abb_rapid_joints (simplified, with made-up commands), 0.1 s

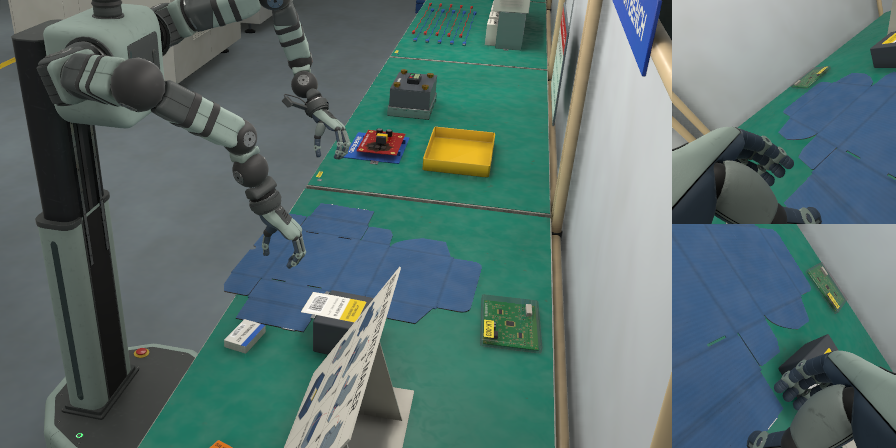R joints 109 38 43 100 40 11 -36, 514 -233 132, -24 -2 -97, 97 6 -24, 41, tips 13 12 104, 17 65 105, 4 67 105, -10 66 102. L joints 114 11 -29 104 -63 17 -28, 500 241 165, 2 -39 -92, -96 24 -12, 42, tips 13 -12 104, 17 -65 105, 4 -67 105, -10 -67 102. Torso joints 836. Base. Camera 932 -1543 940, -20 86 -47, 97 23 2
T_ROB_R: MoveAbsJ [108.5,38.4,42.8,100.0,39.8,11.0,-35.8], v10, fine, tool0;
T_ROB_R: g_MoveTo 41.1;
T_ROB_R: Set_thumb [12.8,12.2,104.4];
T_ROB_R: Set_index [17.5,65.2,105.4];
T_ROB_R: Set_middle [3.5,66.7,105.3];
T_ROB_R: Set_ring [-10.3,66.5,102.2];
T_ROB_L: MoveAbsJ [113.9,11.1,-29.5,103.7,-63.1,17.1,-28.1], v10, fine, tool0;
T_ROB_L: g_MoveTo 41.6;
T_ROB_L: Set_thumb [12.9,-11.7,104.4];
T_ROB_L: Set_index [17.5,-65.2,105.4];
T_ROB_L: Set_middle [3.6,-66.6,105.3];
T_ROB_L: Set_ring [-10.3,-66.7,102.1];
Set_torso [836.4];
Set_base [0.0,0.0,0.0];

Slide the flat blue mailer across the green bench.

T_ROB_R: MoveAbsJ [102.2,33.5,43.1,91.7,31.0,19.2,-36.9], v400, fine, tool0;
T_ROB_R: g_MoveTo 33.1;
T_ROB_R: Set_thumb [12.8,16.2,104.4];
T_ROB_R: Set_index [17.5,60.2,105.4];
T_ROB_R: Set_middle [3.5,61.7,105.3];
T_ROB_R: Set_ring [-10.3,61.5,102.2];
T_ROB_L: MoveAbsJ [107.2,9.6,-22.9,98.7,-55.5,29.2,-25.4], v300, fine, tool0;
T_ROB_L: g_MoveTo 33.5;
T_ROB_L: Set_thumb [12.9,-15.7,104.5];
T_ROB_L: Set_index [17.5,-60.2,105.4];
T_ROB_L: Set_middle [3.6,-61.6,105.3];
T_ROB_L: Set_ring [-10.3,-61.7,102.1];
Set_base [0.0,0.1,0.0];
